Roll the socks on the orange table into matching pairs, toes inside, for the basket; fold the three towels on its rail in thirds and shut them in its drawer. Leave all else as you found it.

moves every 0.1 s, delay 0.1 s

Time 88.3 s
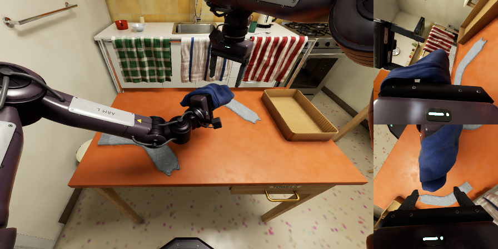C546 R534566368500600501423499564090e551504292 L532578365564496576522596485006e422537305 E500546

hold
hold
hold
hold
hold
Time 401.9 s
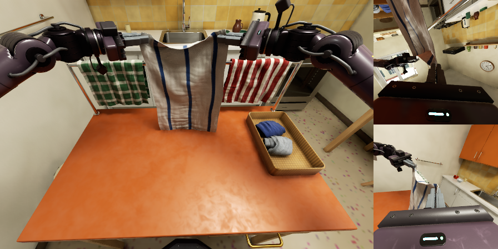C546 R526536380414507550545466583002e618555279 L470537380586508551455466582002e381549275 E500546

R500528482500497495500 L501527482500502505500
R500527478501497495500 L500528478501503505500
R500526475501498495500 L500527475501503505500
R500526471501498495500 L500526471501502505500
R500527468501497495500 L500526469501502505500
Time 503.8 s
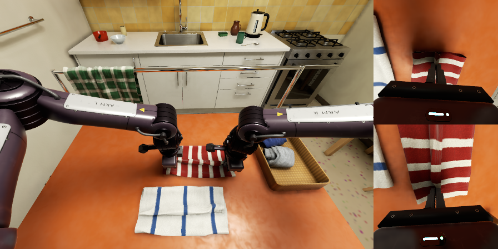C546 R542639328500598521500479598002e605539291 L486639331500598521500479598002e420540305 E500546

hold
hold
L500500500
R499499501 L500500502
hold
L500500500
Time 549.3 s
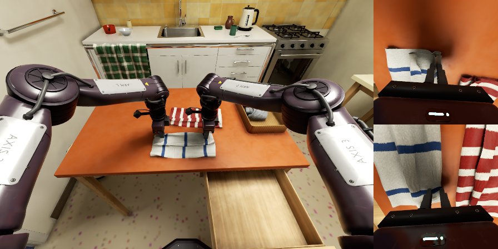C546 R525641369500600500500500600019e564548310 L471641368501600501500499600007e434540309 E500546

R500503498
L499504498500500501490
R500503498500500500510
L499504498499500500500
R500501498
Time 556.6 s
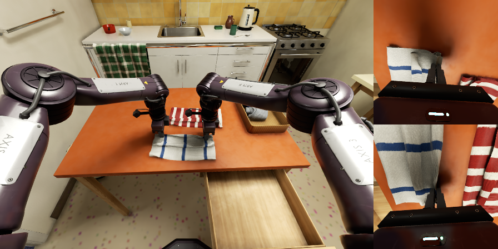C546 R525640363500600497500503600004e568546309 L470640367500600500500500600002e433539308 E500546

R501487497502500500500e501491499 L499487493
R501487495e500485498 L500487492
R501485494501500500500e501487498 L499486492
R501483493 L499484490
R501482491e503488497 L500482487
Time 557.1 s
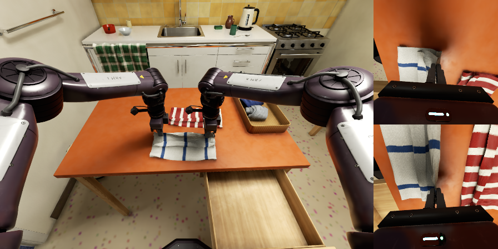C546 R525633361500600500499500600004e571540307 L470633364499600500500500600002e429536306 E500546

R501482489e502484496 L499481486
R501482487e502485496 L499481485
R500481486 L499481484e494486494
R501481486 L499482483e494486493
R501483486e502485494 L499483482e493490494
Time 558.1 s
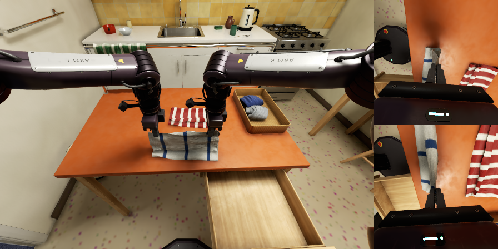C546 R525614348500600500499500600004e579523300 L470614347500600500500500600002e417523298 E500546

R501488480 L499488479e494491492
R501488478 L499488479e494490492
R502488477e506489492 L500489478e494492493
R502489477e504486490 L500490477e494490491
R501490475e505489491 L499490476e496487489
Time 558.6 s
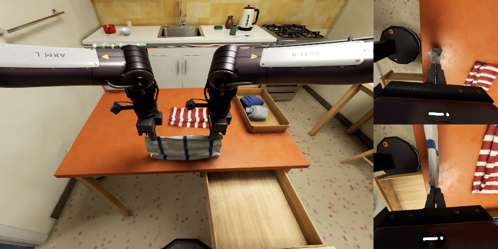C546 R525608337500600500499500600004e584517295 L470608337500600500500500600002e412518293 E500546

R501491476 L499491477e495490490
R501495485 L499494485
hold
R501500499
hold
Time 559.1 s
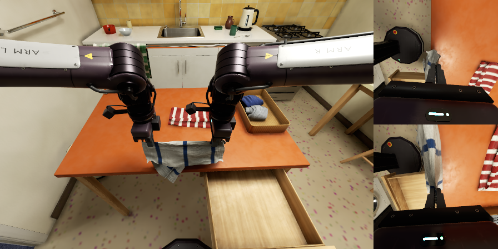C546 R525604329500600500499500600004e588514292 L470604328500600500500500600002e409514289 E500546

hold
R501499498500500499500
hold
hold
hold
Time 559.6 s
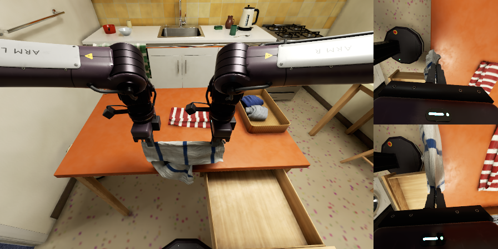C546 R525604328500600500500500600004e587514292 L470604328500600500500500600002e409514289 E500546

hold
hold
hold
hold
hold
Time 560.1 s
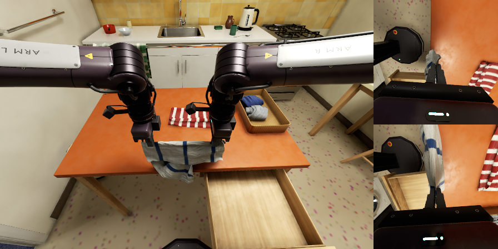C546 R525604328500600500500500600004e587514292 L470604328500600500500500600002e409514289 E500546

hold
hold
hold
hold
hold
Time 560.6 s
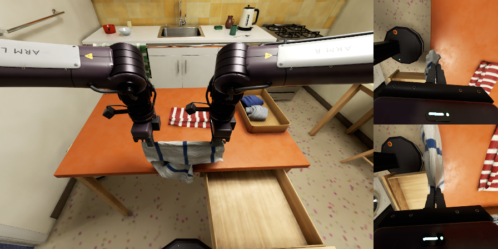C546 R525604328500600500500500600004e587514292 L470604328500600500500500600002e409514289 E500546

hold
hold
hold
hold
R501484505501500500500e495490496 L500484505501500500500
R500467511502500500500e490477489 L500467511502500500500e508482492
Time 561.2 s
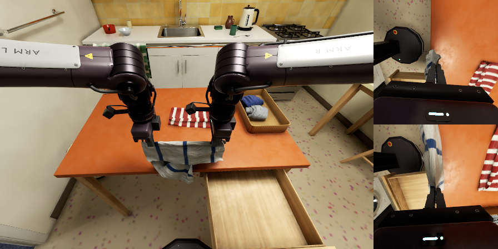C546 R525604328500600500500500600004e587514292 L470604328500600500500500600002e409514289 E500546

R500462514503500499500e488477488 L500462514503500500500e513476489
R500465515503500499500e488484492 L500465515503500501500e514480491
R500470517503500500500e487486493 L500470517503500500500e513487496
R500475518503500500500e484484492 L500476519503500500500
R500482519503500499500e484488495 L500482520503500500500
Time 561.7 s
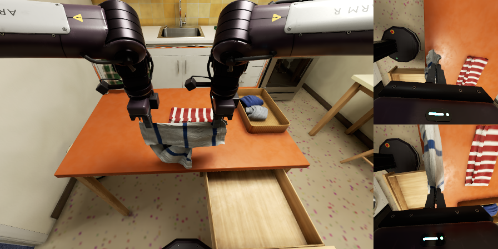C546 R525587337500600505500495600004e583503286 L470587337500600505500495600002e414504284 E500546

R500488520503500499500e486495501 L500488520503500500500
R500494523503500500500e487501506 L500494523503500500500
R500499526503500500500e486503509 L500498526503500501500
R501500530503500500500e484507512 L500500530503500501500
R501500533503500500500e483510514 L500500533504500500500
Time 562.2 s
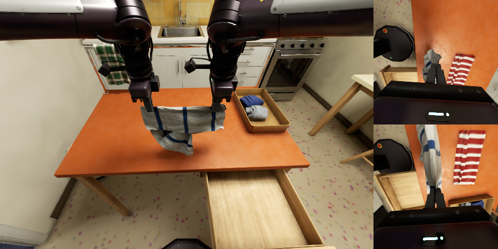C546 R525581349501600510500490600004e575500286 L470581349500600510500490600002e420503286 E500546

R500500531503500500500 L500499532504500500500
R500499528504500500500 L500499529504500500500
R500499522504500500500 L500499522503500500500
R500500515503500500500 L500500514503500500500
R501503508 L500503507
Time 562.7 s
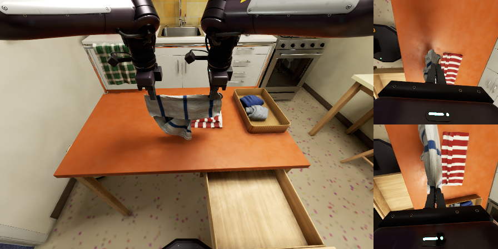C546 R525581366500599515500485599004e568504291 L470581366500599515500485599002e429505291 E500546

R501507502 L500508502
R500515500501500500500 L500515500
R501522500 L500521500
R501527500 L500526500
R501530500 L500529500
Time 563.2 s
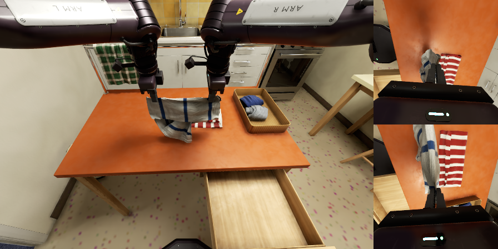C546 R525588369500599517500483599004e568508294 L470588369500599517500483599002e429509294 E500546

R501530499 L499531499
R500530499 L500531499
R501529499e501520512 L500529499
R501527498 L499526498501500500500
R501523495502500500500 L499523495502500500500
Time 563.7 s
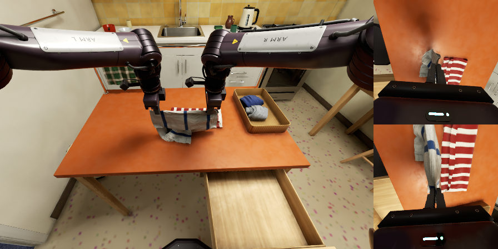C546 R525605369500599517500483599004e570516299 L470605369500599517500483599002e426517298 E500546

R501520491503500500500 L500521491503500500500
R501519484503500499500 L500519484503500500500
R501519479503500500500 L500519479503500500500
R501518476503500500500 L499518476503500500500
R501518475503500500500 L499517475503500500500
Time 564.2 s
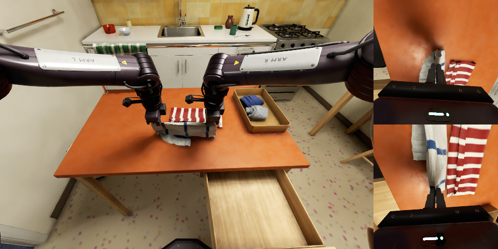C546 R525617363500598521499479598004e576521300 L470617363500598521500479598002e420521299 E500546

R500517476503500500500 L500516476503500500500e493503498
R500515477503500500500 L500516478503500501500
R501514480503500500500e503503500 L500514480503500501500
R501513482503500500500e502503501 L499513482503500500500
R501512483503500500500e505509503 L499513483503500500500e492512501
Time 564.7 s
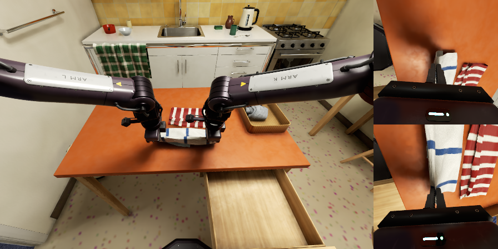C546 R525626351500596527500473596004e582523300 L470626351500596527500473596002e415523297 E500546

R501513484503500500500e505511503 L500513483503500500500e490517502
R501512485503500499500e502509503 L500512484503499500500e490519502
R501510485503500499500e500506502 L499511485503500500500e493514502
R501510485503500500500 L499510486503500500500
R501510485503500500500 L500509486503500500500
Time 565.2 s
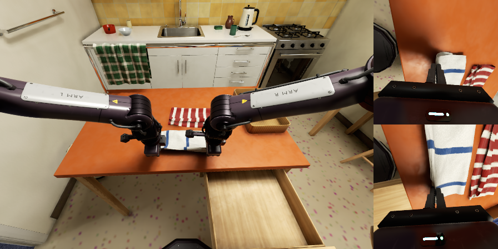C546 R525633343501595532499468595004e584527300 L470634343500595532500468595002e410530298 E500546

R501509486503500500500 L500508486504500501500
R501507488503500500500 L500507487503500501500
R501504492 L500504492502500500500
hold
hold
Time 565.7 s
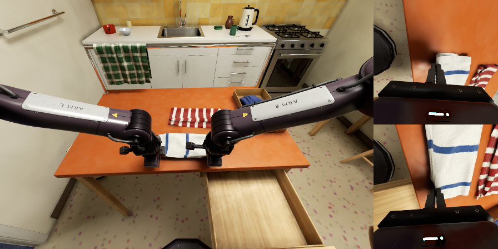C546 R525638337500593537499463593004e585529301 L470638337500593537500463593002e409533298 E500546

hold
hold
L499499499500500500510
R500499498500501500504 L499499498499500500506
R500499498498501500508 L499499498498500501510
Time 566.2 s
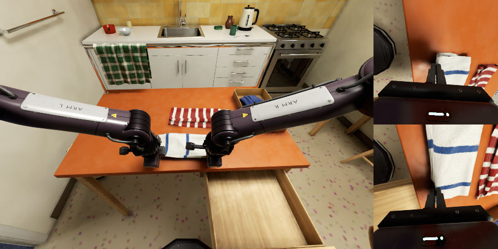C546 R525638336500593537500463593004e585529301 L470638337500593537500463593002e409533298 E500546

R500499498497500500500 L500499498497499501500
R499498498498500500514 L501499498497500500506
R499498498498500500500 L501498497497500500500
R499498497497500500508 L500497497497500500504
R500495496496500500500 L500495496496500500500
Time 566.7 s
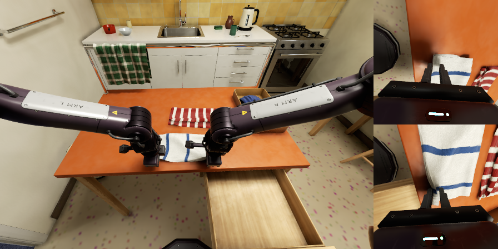C546 R525638336500595532500468595022e584529301 L470638336499595532500468595022e409532298 E500546

R500492495495500500504 L500492495495500500504
R500489494494500500500 L501488494494500500500
R500487494494500500504 L501487493494500500504
R500488494494500500500 L500488494494500500500
R500491495494500500500e499494498 L500491495494500500500
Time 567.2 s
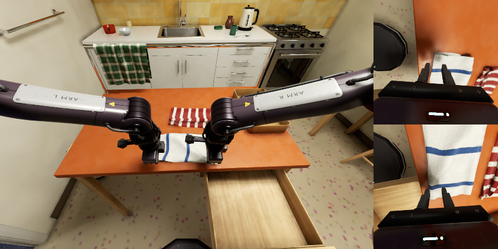C546 R525633333500598522500478598030e586527300 L470633333500598522500478598030e409530297 E500546

R500495499493500500500 L500495499493500500500
R500498503493500500504 L500498504493500500504
R500500509492500500500 L500500510493500500500
R500500514492500500500 L501500514492500500500e514500508
R500499519493500500500 L501499518492500500500e517500509
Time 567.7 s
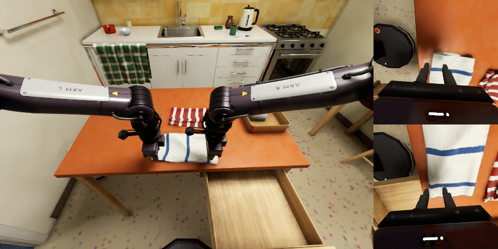C546 R525631336500600508500492600034e584526300 L470631336500600508500492600034e410530298 E500546

R500499519494500500500 L500499519493500500500e517503509
R500499511496500500500 L500500511e511503506
R500499503499500500503 L500499503499500500503
hold
R501499498
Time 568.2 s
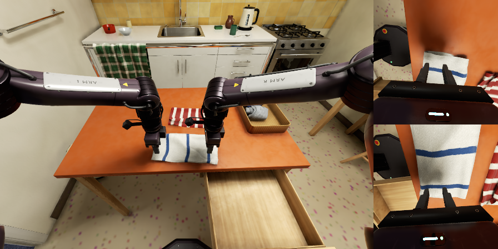C546 R525631342500600500500500600034e579527302 L470631342500600499500501600034e416530300 E500546

hold
hold
hold
hold
hold
R501507494 L502507500
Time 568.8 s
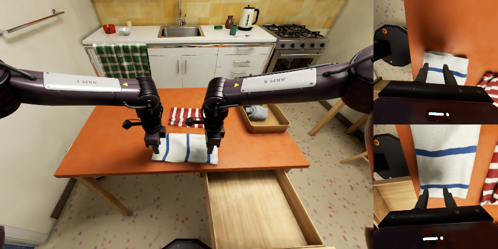C546 R525631342500600501500499600037e579527302 L470631342500600500500500600037e416530301 E500546

R501515489499500500500 L504515502
R501518488 L506518503
R501516489 L506516504501500500500
R501509492 L503509501
hold
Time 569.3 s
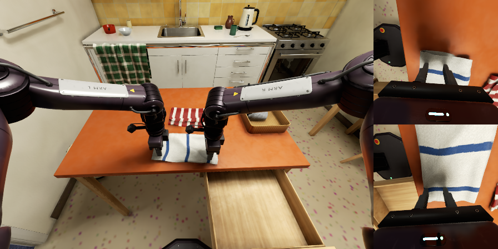C546 R525638338500600500500500600037e580531303 L472638344500600500500500600037e419534303 E500546

hold
L500499499
hold
hold
R500500500
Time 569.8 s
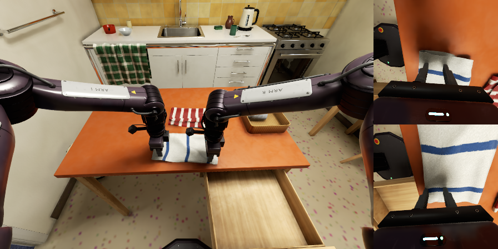C546 R525639337500600500500500600037e580532303 L472639344500600500500500600037e420535304 E500546

R500500500 L501500500
hold
L500499499
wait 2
L500500499
R501501499 L500501499
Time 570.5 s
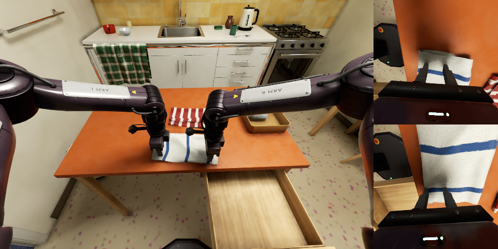C546 R525639338500600500500500600037e580532303 L472639344500600500500500600037e420535304 E500546

R501502499 L500502499
R500502499 L500503499
R500502499 L500503499
R500502499 L500502499
R500502499 L500501499
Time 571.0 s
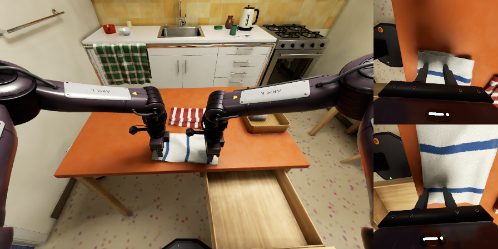C546 R526640338500600500500500600037e580532303 L472640344500600500500500600037e420536304 E500546

R500502499 L500502499
R500502499500500501495 L500502499500500500495
R500502499 L500502499
R500502499500500500493 L500502498500500500493
R500502499500500500504 L500502498500500500504
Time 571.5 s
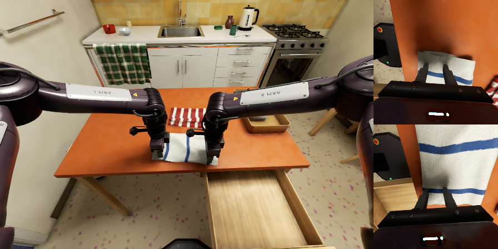C546 R526641338500600500500500600037e580533304 L472642344500600500500500600037e420536304 E500546

hold
hold
R500501500501500500497 L499503499500500500497
hold
R500502499500500500500
